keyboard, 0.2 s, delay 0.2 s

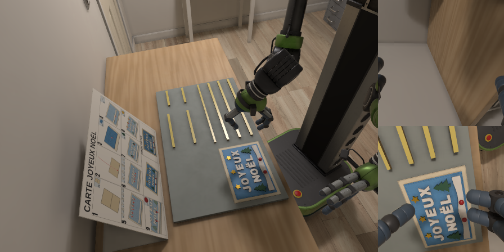R 129 648 537, 0 100 0, 100 0 3, 56, tips 0 -38 135, 12 35 136, -12 36 136. L 285 633 265, -85 34 -40, 31 94 15, 126, tips 0 75 145, 12 -74 147, -12 -74 147. Base. Camera 776, -7 76 65, 100 9 0

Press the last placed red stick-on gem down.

esc
